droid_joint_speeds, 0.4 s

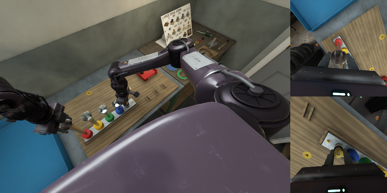R joints 71 29 -99 86 -71 -15 101, 460 -112 91, -1 0 -100, -72 69 0, 28. L joints 119 42 -128 119 -65 10 -137, 419 186 258, 0 0 -100, 87 -49 0, 50. Torso joints 908. Camera 113 -35 752, 41 -28 -87, -55 -83 0

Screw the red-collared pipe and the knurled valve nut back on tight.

[-0.08, 0.01, 0.13, -0.03, -0.07, -0.06, 0.59, 1.00, 0.00, 0.00, 0.00, 0.00, 0.00, 0.00, 0.00, 0.64, 0.000]
